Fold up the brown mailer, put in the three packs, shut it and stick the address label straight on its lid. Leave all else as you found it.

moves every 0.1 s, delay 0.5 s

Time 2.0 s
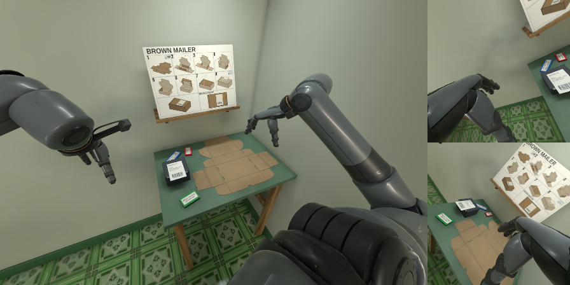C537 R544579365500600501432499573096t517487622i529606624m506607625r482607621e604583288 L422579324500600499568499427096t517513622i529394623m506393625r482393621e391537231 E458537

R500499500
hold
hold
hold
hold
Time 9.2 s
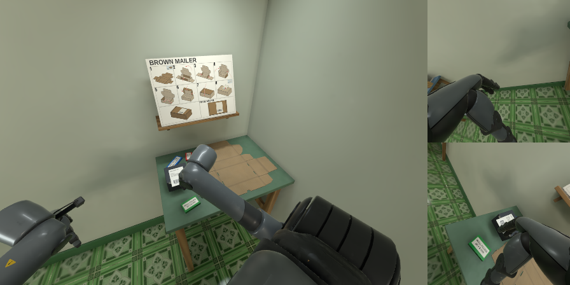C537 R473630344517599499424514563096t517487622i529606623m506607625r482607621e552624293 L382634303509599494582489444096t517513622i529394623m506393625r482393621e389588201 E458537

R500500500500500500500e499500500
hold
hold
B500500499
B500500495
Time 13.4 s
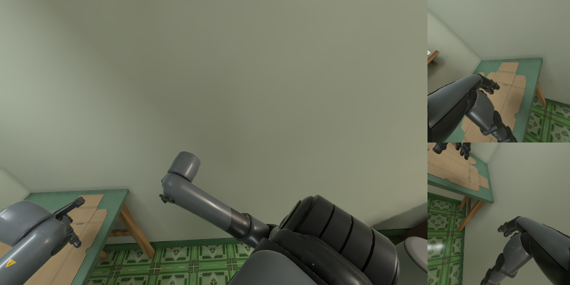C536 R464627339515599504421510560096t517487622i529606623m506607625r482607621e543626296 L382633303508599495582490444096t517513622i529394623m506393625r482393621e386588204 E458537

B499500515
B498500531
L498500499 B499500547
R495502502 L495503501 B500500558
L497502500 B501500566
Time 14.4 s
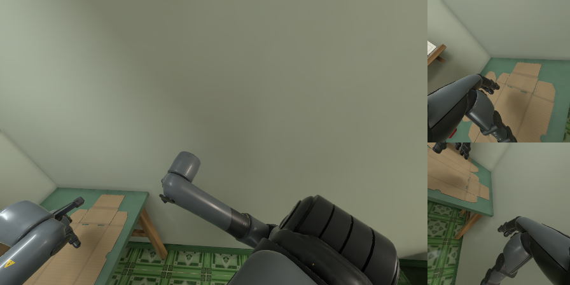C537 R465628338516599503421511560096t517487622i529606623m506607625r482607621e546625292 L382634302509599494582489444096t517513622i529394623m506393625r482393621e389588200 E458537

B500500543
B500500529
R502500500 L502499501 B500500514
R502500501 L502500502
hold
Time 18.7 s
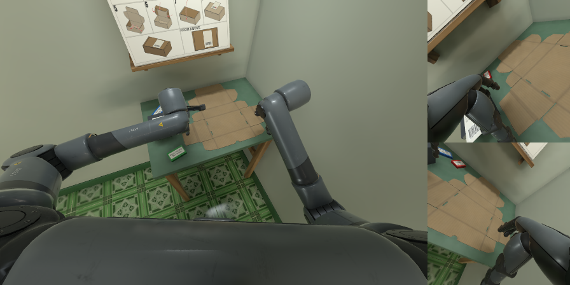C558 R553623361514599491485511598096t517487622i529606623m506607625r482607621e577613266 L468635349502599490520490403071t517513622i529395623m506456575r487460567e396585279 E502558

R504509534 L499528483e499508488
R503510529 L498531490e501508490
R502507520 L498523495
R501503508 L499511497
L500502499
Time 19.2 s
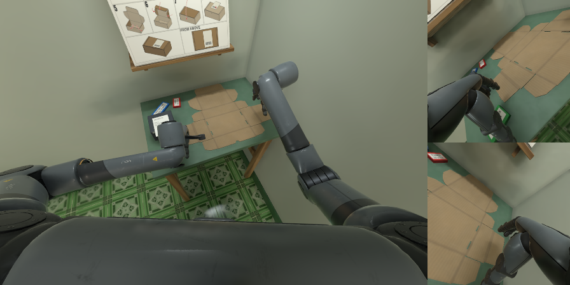C558 R556627387513599491485511598096t517487622i529606623m506607625r482607621e573602284 L468646330502599490519490402071t517513622i529395623m506456575r487460567e391589269 E502558

hold
hold
hold
R500500501
L500499501
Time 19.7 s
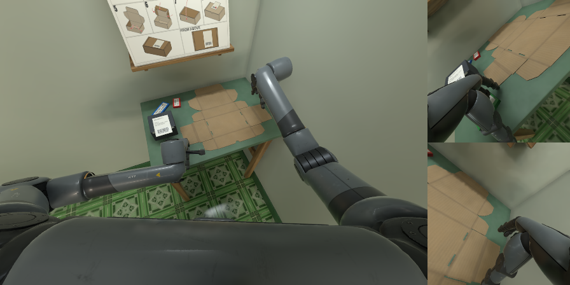C558 R556630395513599491485511598096t517487622i529606623m506607625r482607621e571598290 L468656327502599490519489402071t517513622i529395623m506456575r487460567e392591266 E502558

hold
hold
L498500499
L491500494
L484500489
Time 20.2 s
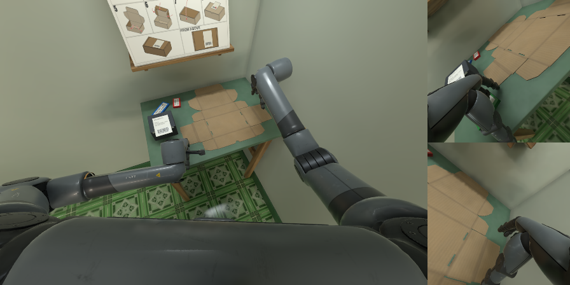C558 R556630395513599492485510598096t517487622i529606623m506607625r482607621e571598290 L468656327502599490519489402071t517513622i529395623m506456575r487460567e392591266 E502558

L481500486
L481501485
L481501485
L482500487
L489500492
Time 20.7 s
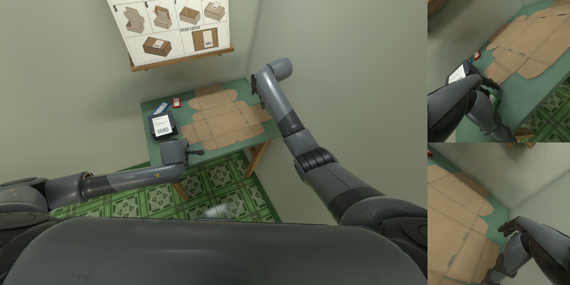C558 R556630395513599492485510598096t517487622i529606623m506607625r482607621e571598290 L465656325502599490519489402071t517513622i529395623m506456575r487460567e389589263 E502558

hold
hold
hold
L500500500
hold
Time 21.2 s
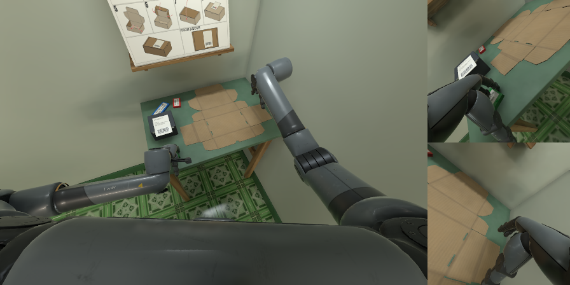C558 R556630395513599492485510598096t517487622i529606623m506607625r482607621e571598290 L455656318502599490519490402071t517513622i529395623m506456575r487460567e382582255 E502558

hold
L500500499
hold
hold
hold
L503485505e499494508
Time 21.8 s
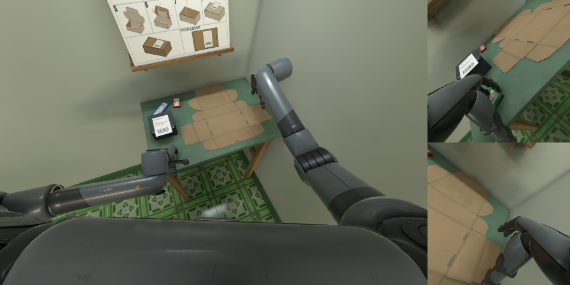C558 R556630395513599492485510598096t517487622i529606623m506607625r482607621e571598290 L455656318502599490519489402071t517513622i529395623m506456575r487460567e382582255 E502558

L507470511e499492513
L511470522e505497521
L513477531
L515482539
R500502501 L515485542
R500505503 L513489543
R500509504 L511493544
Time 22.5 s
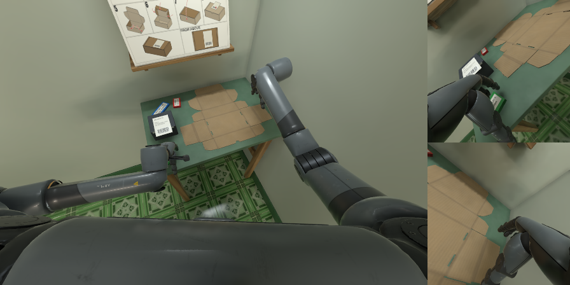C558 R556630395513599492485510598096t517487622i529606623m506607625r482607621e571598290 L457648321502599490519490402071t517513622i529395623m506456575r487460567e383580261 E502558

R501515507 L508499545e519501527
R501520510 L506505545
R501524512 L504510544
R501528511 L502515541
R500535507 L501527527
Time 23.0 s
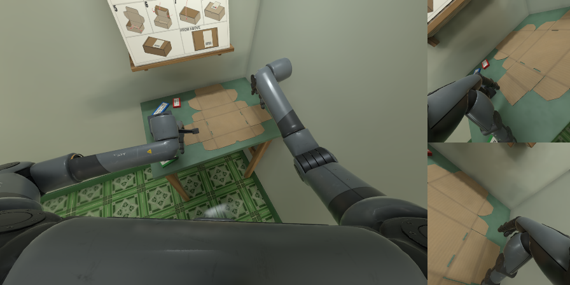C558 R556631396513599492485510598096t517487622i529606623m506607625r482607621e570597290 L464640343502599489519489403071t517513622i529395623m506456575r487460567e392584276 E502558

R500539503 L500535512
R500525501 L499525503
R500508500 L499509500
R500500499
hold
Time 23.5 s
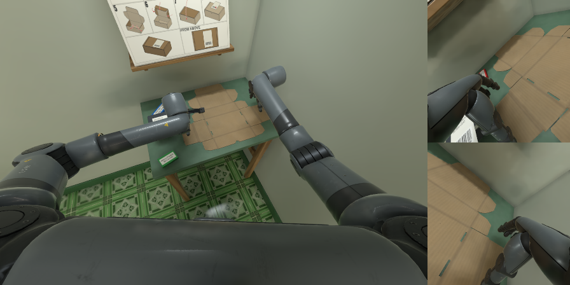C558 R557644402513599491485511598096t517487622i529606623m506607625r482607621e566594294 L467645366502599489520489403071t517513622i529395623m506456575r487460567e403586287 E502558

hold
hold
R500501500 L500502500
R500502500 L500503500
R500504500 L500504500
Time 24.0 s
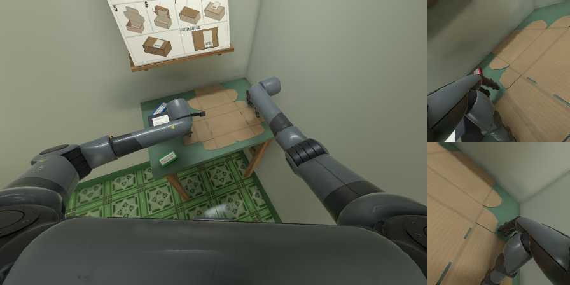C558 R557653402513599492485510598096t517487622i529606623m506607625r482607621e564594294 L467653368502599490519489402071t517513622i529395623m506456575r487460567e405589287 E502558

R501505500 L500505500
R501505500 L500505500e500499501
R500500500 L500499500
hold
hold
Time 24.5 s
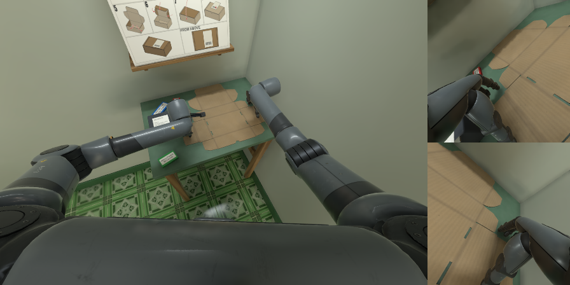C558 R557654402513599492485510598096t517487622i529606623m506607625r482607621e564594294 L467654368502599490519490402071t517513622i529395623m506456575r487460567e405589287 E502558

hold
hold
hold
hold
R500501498 L501501499
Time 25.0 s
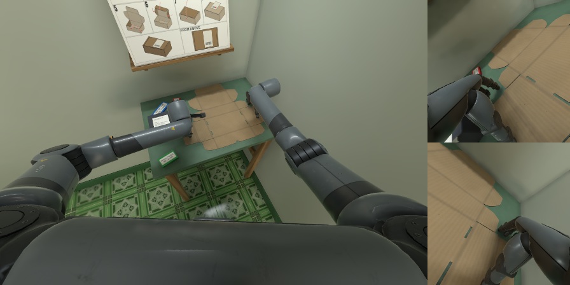C558 R557654402513599492485510598096t517487622i529606623m506607625r482607621e564594295 L467655368502599490520490402071t517513622i529395623m506456575r487460567e405589287 E502558

R500501496500501499500 L503502498
R500502495 L503502497
R500502495 L503502497
R500502495 L503502498
R501502494 L503502496
R502502486m500498501 L503502488500501500500
R504502477 L504502479
R505502472m500497501 L504501474
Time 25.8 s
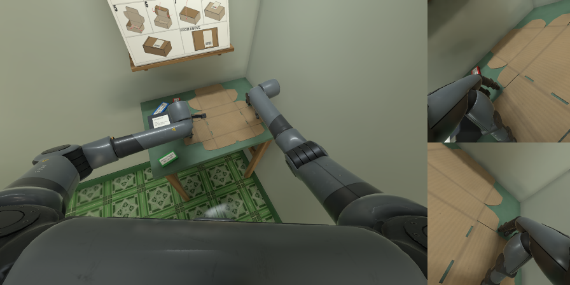C558 R557655401514599492486510599096t517487622i529606623m506608624r482607621e565596293 L468655367502599490520490402071t517513622i529395623m506456575r487460567e406589287 E502558

R505502472m500496501 L504502474
R505502473498501500500m500496501 L503502475
R504502473 L503502475
R504503472 L503503474
R504503472i500498501m500497500 L504503473
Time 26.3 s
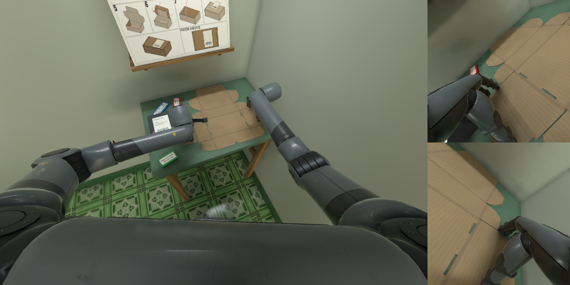C558 R558655392514599493486509599096t517487622i529607623m506609624r482607621e569604284 L470657359502599490519490402071t517513622i529395623m506456575r487460567e404591283 E502558

R504502472 L505502473
R503503472 L504502474i500503501
R502503472 L503502474499501500500i500504501
R501503474m500501500 L502502476
R500503483i500497501 L502502484i499505501
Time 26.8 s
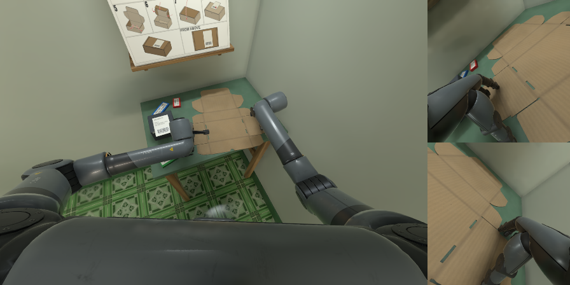C558 R561655380514599493487509599096t517487622i529608623m506607625r482607621e574611270 L471657347502600491519490402072t517513622i529393623m506456575r487460567e400593276 E502558

Li499506502
R496503499i500496501 Li499508503
R496503500 L499503501i499510503
R497503499m500501500 L499503500
R497500499 L499500500t500497501i499512503
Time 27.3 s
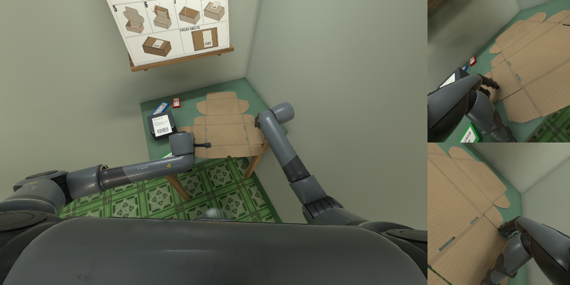C558 R563655366514599493488509599096t517487622i529607623m506606625r482607621e577615259 L473657334502600491518491402072t517513622i529393623m506456575r487460567e397595271 E502558

R495484501 L499485503498501500500t500492502i499512502
R492469502499498501500 L500469508499503500500t500488502i499512498e496488511
R488472496502497502500 L506471515500508500500t500489501i500506496e499486516
R486485487503497503500i500501500 L512484519500513500500t500490497i500506490
R486496481504497503500i500503500 L516494521500516500500t500491492i500509485
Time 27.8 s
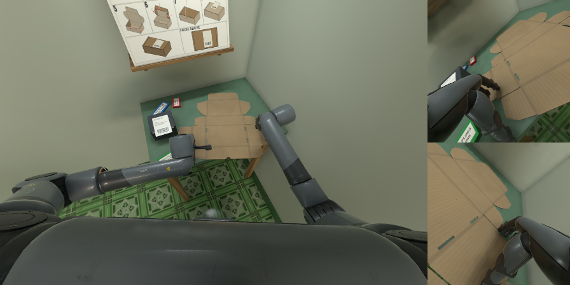C558 R563655366514599492488509599096t517487622i529606623m506607625r482607621e577615258 L473657333502600491518491402069t517513622i529398624m506456575r487460567e397595271 E502558

R486501479505496503500 L518498522501517500500t500489486i500507489
R486502478504496503500 L519499522502518500500t500490487i500503494
R485502477504497503500 L518499522502518499500t500496499i500502499r500500499
R484502478505497504500 L518499522501518499500t500490501i499512496m500500498r500500497
R484503478505496504500 L517499522501518499500t500500499i500501500m500501500r500500499
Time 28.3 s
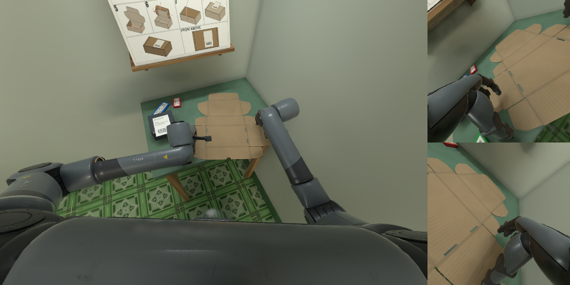C558 R559645362511599495485506599096t517487622i529604624m506607625r482607621e578616254 L477646340501600490503490401043t517496623i527417618m506456575r487460567e398590278 E502558

R484503478504496503500 L517498522501517499500t501491494i500506498m500500498r500500499
R485503478504497503500 L518499522501517499500t500503496i501494501m500500501r500500502
R485503478504497503500 L518499523502518500500
R485502478505497503500 L518499522502518499500
R484502478505496504500 L517499522501518499500
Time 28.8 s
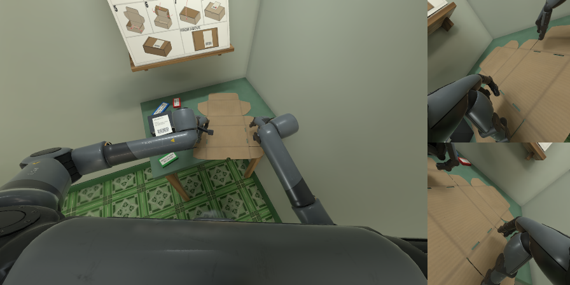C558 R550646350505600505478496597096t517487622i529604624m506607625r482607621e577619239 L487646352498600492470492405023t517482613i526429608m506456574r487460565e403587287 E502558

R485503478505496504500 L517499522501518499500
R485503478504496503500 L518498522502517499500
R485503478504497503500 L518498522502517500500
R485503478505497504500 L517499522501518500500
R486502479505497503500 L516499521501517500500
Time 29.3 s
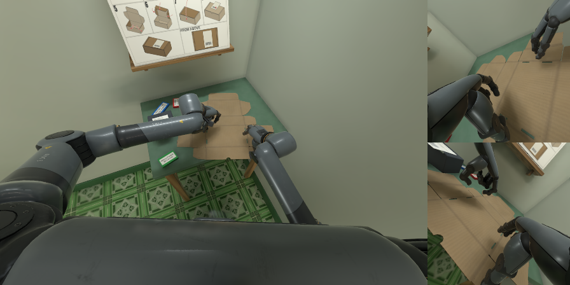C558 R541647338499599514472486595096t517487622i529604624m506607625r482607621e575619223 L496646365497600495440494420028t517484608i527423609m506456575r487460567e412582297 E502558

R491501487502498502500 L510499513501510500500
R497501496
hold
L499500500500500499500
hold
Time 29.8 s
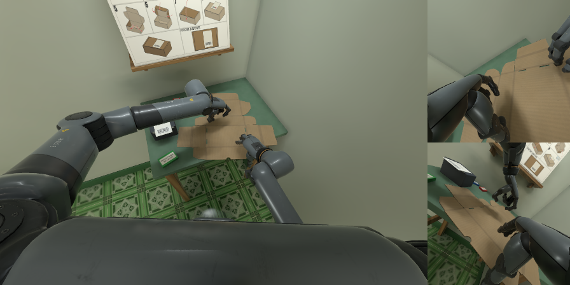C558 R533649327492597523467476591096t517487622i529604624m506607625r482607621e573615209 L505645377496600498417496444028t517484608i527423609m506456575r487460567e426576306 E502558

hold
B499500500
B492500500
B481500500
L500498497 B475500500
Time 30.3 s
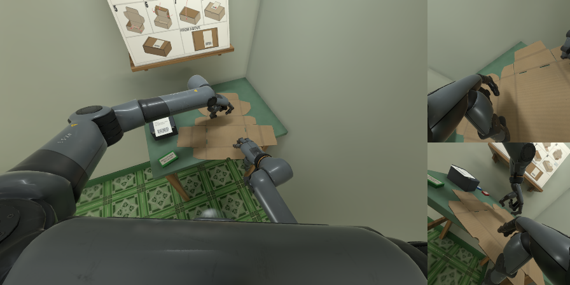C558 R531649325490597524467474591096t517487622i529604624m506607625r482607621e573615208 L507645379497600498414496449028t517484608i527423609m506456575r487460567e427575307 E502558

B481500500
hold
hold
hold
hold
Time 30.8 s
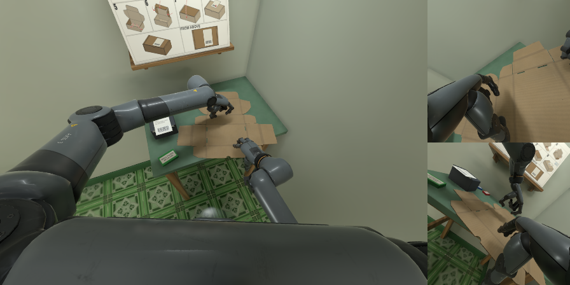C558 R531649324490597523467475591096t517487622i529604624m506607625r482607621e573615205 L507646379497600498414496449028t517484608i527423609m506456575r487460567e427575304 E502558

hold
hold
hold
hold
hold
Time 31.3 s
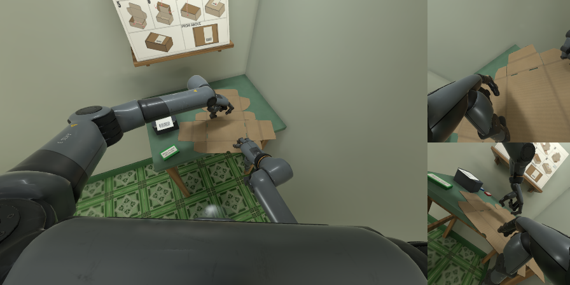C558 R531649324490597523467475591096t517487622i529604624m506607625r482607621e573615206 L507646379497600498414496449028t517484608i527423609m506456575r487460567e427575305 E502558

hold
R508496512497504499500 L487498496500493500500t500505504i500495505
R517494527494509497500 L474497494499485501500t500510512i501490513
R520493535493511497500 L468499495498483501500t500514514i501486514
R519493535493510497500 L468499496499483500500t500517510i501488509
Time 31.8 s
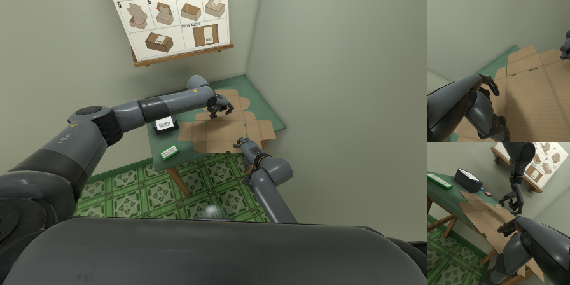C558 R531649324490597524467475591096t517487622i529604624m506607625r482607621e573615207 L507645379497600498414496449028t517484608i527423609m506456575r487460567e427576307 E502558

R520493534493510496500 L469498495499483500500t500515503i501486503
R520492533494511496500 L471497494499483501500t500512499i501489500
R520492533494511496500e499501544 L472497495498483501500t500508498i501493498
R519493534493510497500e510496547 L472499496498483501500
R519493536493510497500e510493547 L472498497499482501500
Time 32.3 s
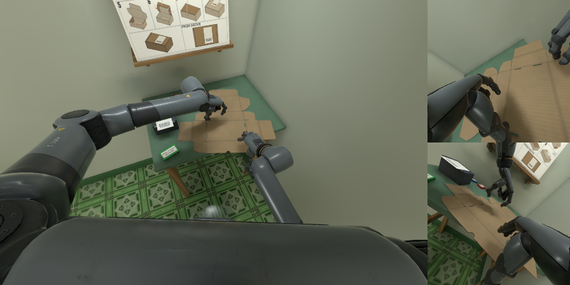C558 R539647336496599516478483596096t517487622i529604624m506607625r482607621e571620223 L497644377496600496426495433048t517497622i528409623m506456575r487460567e416577302 E502558

R520493536494510496500 L472498497499482501500
R519493535494510496500 L472498496498483501500
R519494535494510496500 L473498497498484501500
R517499533494509497500 L475503498499485501500
R515507528495508497500 L480511499499487500500
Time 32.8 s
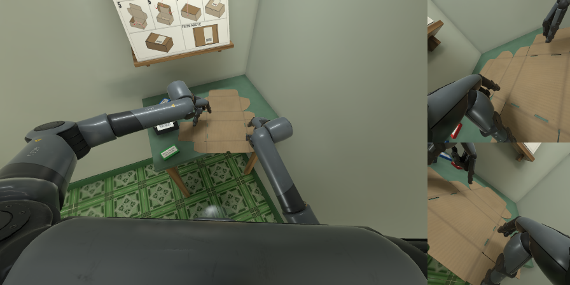C558 R549643354504600503496497600096t517487622i529604624m506607625r482607621e572619248 L481643374497600493452493413069t517513622i529399625m506456575r487460567e405578295 E502558

R509523517498505498500 L488525500499492500500e501508496
R504534506500502499500 L495535500500496501500e507512499
R501526500 L499525499
L501509499500500500500
hold
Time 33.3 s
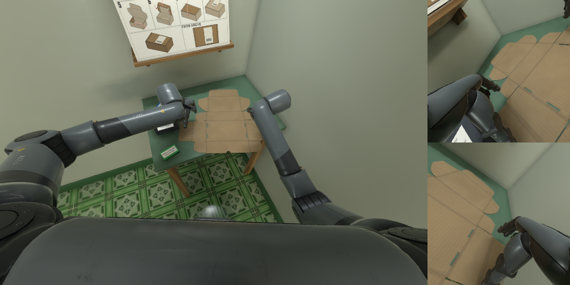C558 R560641372509599489515510598096t517487622i529604624m506607625r482607621e569613270 L467643373499600490481490402069t517513622i529399625m506456575r487460567e400580289 E502558

hold
hold
hold
hold
R500500500
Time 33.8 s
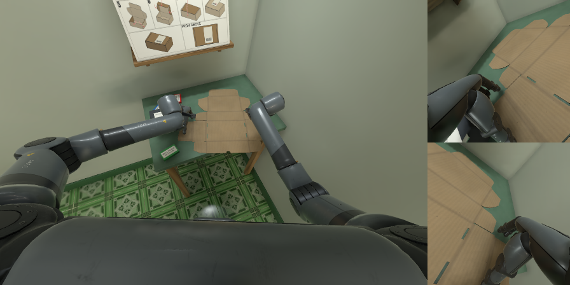C558 R561651375510599487518511598096t517487622i529604624m506607625r482607621e569613270 L464654373499599490487490401069t517513622i529399625m506456575r487460567e402583288 E502558

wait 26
R500502500 L500502500
R500505500 L500505500
R501506499 L500506500
R501506499 L500505500
R500505500 L501505500500501500500
R500505500500501500500 L501505500
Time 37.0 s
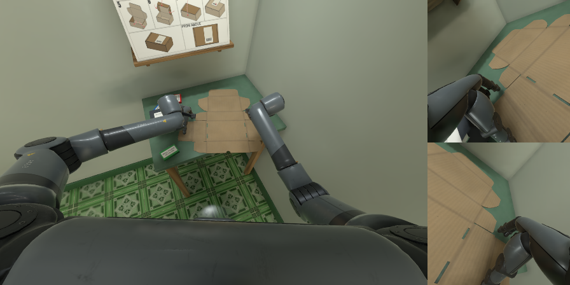C558 R561652375510599488518510598096t517487622i529604624m506607625r482607621e569613270 L464654373499599490487490401069t517513622i529399625m506456575r487460567e402583289 E502558

R500505500 L500505500
R500500500500500500500 L500500500i500495498
Ri500503499 L500499500
Li500495498
Li500494498
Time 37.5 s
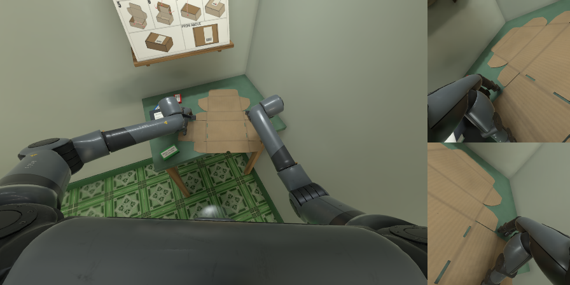C558 R561655375510599488518510598096t517487622i529604624m506607625r482607621e568613269 L464657373499599490486489402069t517513622i529399625m506456575r487460567e403584289 E502558

hold
Li500494498
Ri500499500 Li500499500
Li500502501
hold
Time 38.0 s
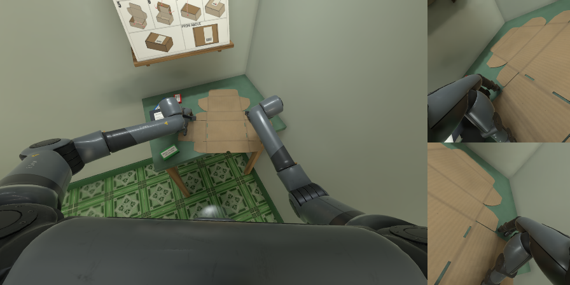C558 R561655375510599488519510598096t517487622i529606623m506607625r482607621e568613269 L465657373499599490486490402070t517513622i529398625m506456575r487460567e403584288 E502558

Ri500501500
hold
hold
hold
hold
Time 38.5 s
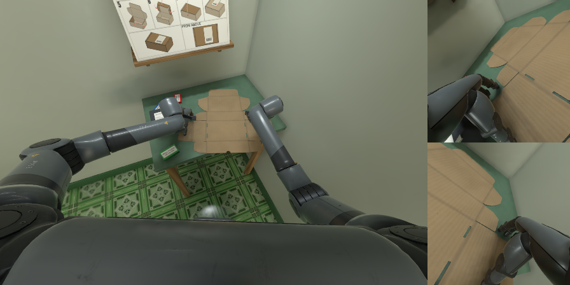C558 R561655375510599488519510598096t517487622i529605623m506607625r482607621e568613269 L464657373498599490486490402072t517513622i529393623m506456575r487460567e403584288 E502558

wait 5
L499501500
L499503500
L500503500
L500500500
hold
hold
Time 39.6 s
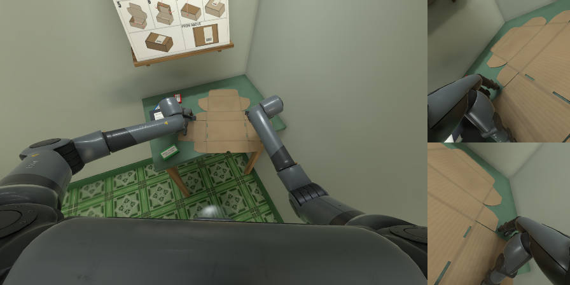C558 R561655376510599488519510598096t517487622i529606623m506607625r482607621e568613269 L464657373499599490486490402071t517513622i529395624m506456575r487460567e403584288 E502558

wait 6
Li500501500
hold
R499500499 L500501499
R499501498 L501501498i500498499
R498502496 L501502497i500497499
R498502495 L502502496i500496499
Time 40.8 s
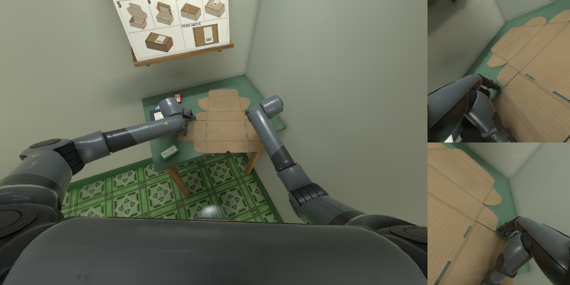C558 R561655376510599488519510598096t517487622i529606623m506607625r482607621e568613269 L464657373499599490486490402071t517513622i529396624m506456575r487460567e403584288 E502558

R498502495 L502502496
R498503496499501500500m500498500 L502502497i500497499
R499503497499499500500 L503502492499499500500
R502502499499494500500 L505502482499495500500
R504502500499491501500m500496501 L506502474500492500500i500502501
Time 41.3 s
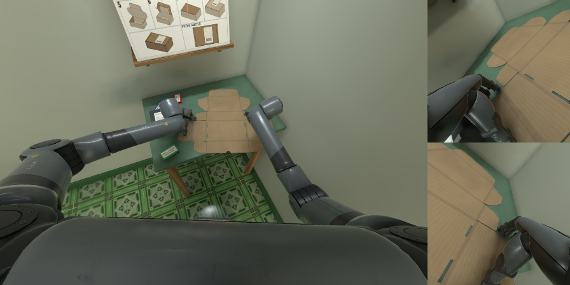C558 R561655374510599488519510598096t517487622i529606623m506608624r482607621e568614268 L465658372499600490486490401071t517513622i529395624m506456575r487460567e403585288 E502558

R505502501499491501500i500499500 L507501472500491500500i499504501
R504502501499491500500 L508501472499491500500i499505502
R504502501499491500500m500498501 L508502473499492500500i499505502
R503503501499491500500m500499501 L509503473499492500500
R503503501499491501500 L510503473499491500500
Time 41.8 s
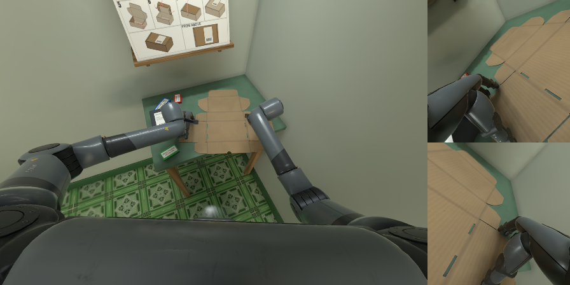C558 R561655373511599489512509599096t517487622i529607623m506608624r482607621e570614267 L467658365499600490493490401073t517513622i529390622m506456575r487460567e401587284 E502558

R502503500498491501500m500501501 L510503473498491500500i499505502
R502503500498491500500 L510503473498492500500
R501503501499493500500m500502500 L508503479498494500500
Rm500503500 L504503489499497501500
hold
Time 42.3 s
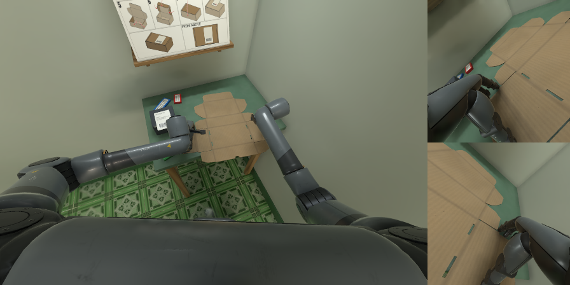C558 R563655374513599492496509600096t517487622i529606623m506604625r482607621e574613267 L471658351501600491509491401072t517513622i529393623m506456575r487460567e400592278 E502558

Rm500503500 L500503500498500500500i499505501
Rm500504499 Li499505502
hold
Rm500504499
hold
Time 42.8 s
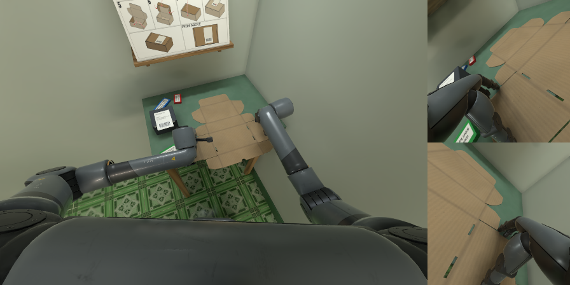C558 R564655374514599493487509599096t517487622i529606623m506605625r482607621e576613267 L475658342502600491518491402072t517513622i529394623m506456575r487460567e401596275 E502558

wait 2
R498484502 L499484503t500489502i499506502
R496468503499499501500 L500468508499502500500t500484502i499510502e495487510
R492471495501498501500m500499500 L506470513500508500500t500483497i499511501
R489486483503497502500 L512484515500513500500t500488492i499510499
R487497476504497503500m500498500 L515493517501516500500t500488486i499508495
